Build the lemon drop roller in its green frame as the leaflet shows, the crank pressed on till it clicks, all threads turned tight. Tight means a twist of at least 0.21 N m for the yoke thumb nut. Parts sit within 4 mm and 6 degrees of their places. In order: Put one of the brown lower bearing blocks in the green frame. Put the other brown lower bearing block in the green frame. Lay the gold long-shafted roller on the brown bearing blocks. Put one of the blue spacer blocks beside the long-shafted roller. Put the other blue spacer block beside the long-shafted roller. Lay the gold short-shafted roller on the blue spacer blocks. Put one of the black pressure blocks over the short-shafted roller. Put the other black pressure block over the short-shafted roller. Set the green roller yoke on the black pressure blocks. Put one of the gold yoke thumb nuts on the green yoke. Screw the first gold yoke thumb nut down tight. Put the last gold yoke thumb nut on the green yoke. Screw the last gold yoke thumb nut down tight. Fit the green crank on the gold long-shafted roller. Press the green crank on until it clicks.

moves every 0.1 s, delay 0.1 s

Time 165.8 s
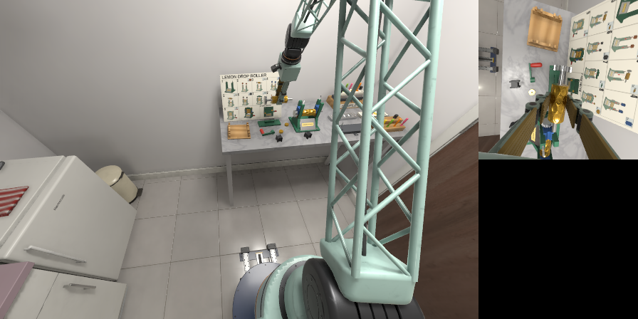C550 R564630485499597526492474596043e559484364

R549474505502499499500
R549477504502498499500
R551482505502498499500
R552489504501499500500
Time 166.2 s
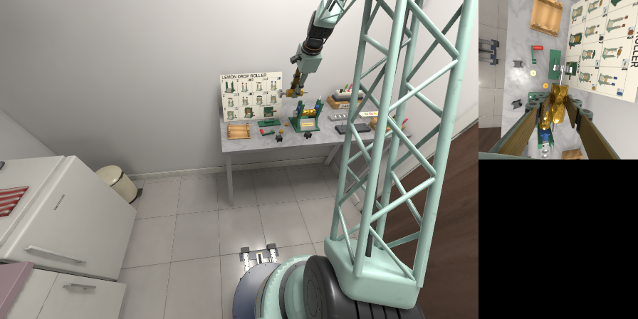C550 R585621488498596527489473596043e570483362

R551499505
R548507504500500500500
R539511503500499499500
R530512502500499499500
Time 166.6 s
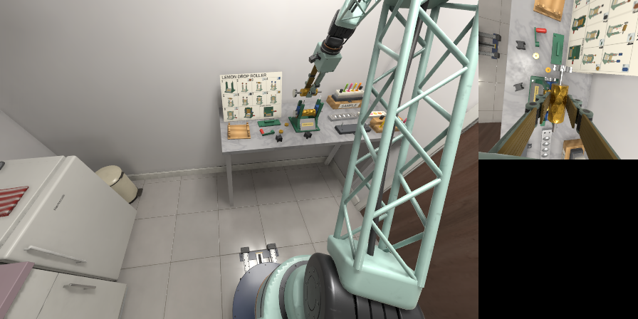C550 R605625490496597526488474596043e582490366

R518508501
R510503500500500500500
R503499500
hold
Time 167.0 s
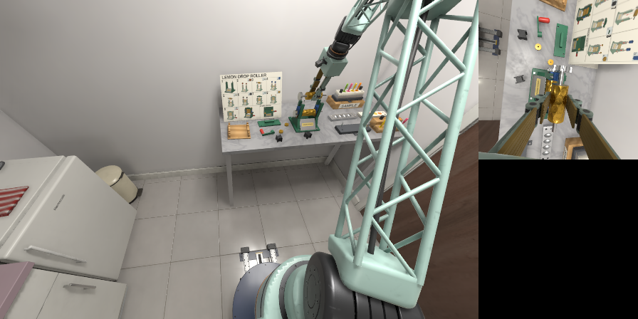C550 R611629490496597525487474596043e586493368

hold
hold
hold
hold
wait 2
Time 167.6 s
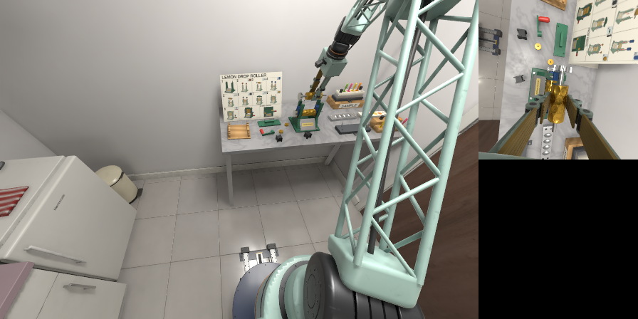C550 R611629491496597525487474596043e585493368

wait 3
R500499499
R500504499
R500512499
R500516498
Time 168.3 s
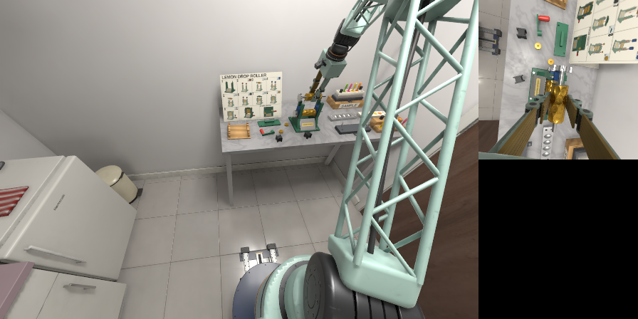C550 R611632491496597526487474596043e586494369

R500515498
R500512499
R500517499500500499500
R500522499
